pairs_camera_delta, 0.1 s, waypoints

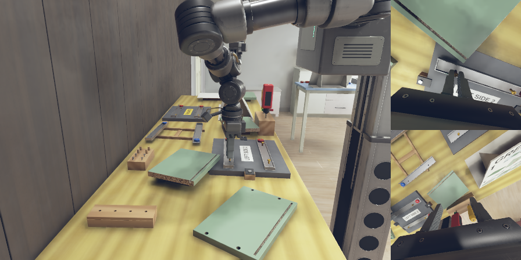R 194 -294 1309, 0 95 30, 41 -27 87, 64. L 115 79 917, 0 96 30, -2 -30 96, 10. Base. Camera 396, 0 -96 -30

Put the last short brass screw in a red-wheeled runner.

R: position x=+0 y=+1 z=+1 | L: position x=+0 y=+6 z=+2 grip=-2 | base forward=+0 left=+0 turn_left=+0.0
